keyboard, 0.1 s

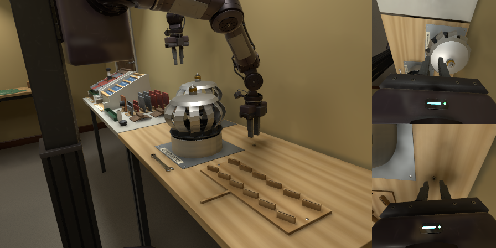R 239 370 1029, 0 100 0, 79 0 61, 27. L -45 95 1395, 0 100 -1, 89 0 46, 22. Base. Camera 1183, -2 29 96, 100 8 0

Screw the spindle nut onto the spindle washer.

R> f6
